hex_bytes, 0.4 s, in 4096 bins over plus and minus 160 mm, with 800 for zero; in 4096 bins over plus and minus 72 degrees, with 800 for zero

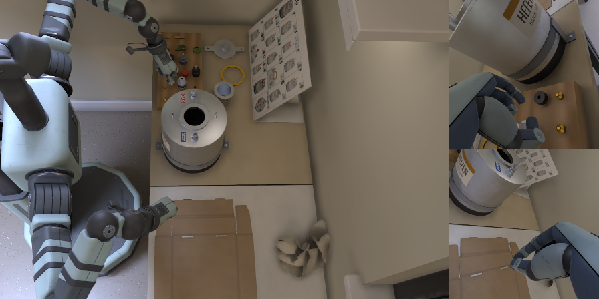R -60 1216 330, 0 100 0, 74 0 68, 0, tips 13 37 104, 14 46 105, 5 37 57, -8 35 50. L -86 1389 873, 0 100 0, -65 0 76, 14, tips 14 -21 91, 14 -58 92, 6 -36 63, -8 -34 55. Base. Camera 2264, 8 91 40, 100 -9 0

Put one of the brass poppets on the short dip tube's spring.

800800800800800800FE98008008008008008008008008008008008007B08BBABC800800800D47800800800800800800800800800800800800800800800
